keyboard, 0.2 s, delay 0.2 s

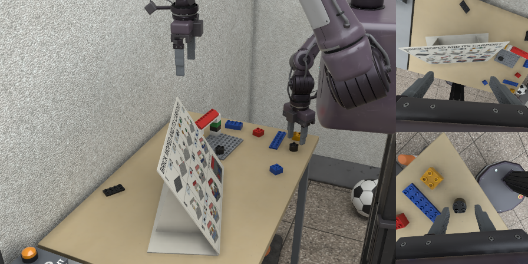R 337 851 1485, 0 100 0, 57 0 -82, 49. L -38 455 1199, 0 100 0, 22 0 98, 110. Base. Camera 902, -1 48 87, 100 1 0

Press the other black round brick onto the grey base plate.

R> a3 f10 w2
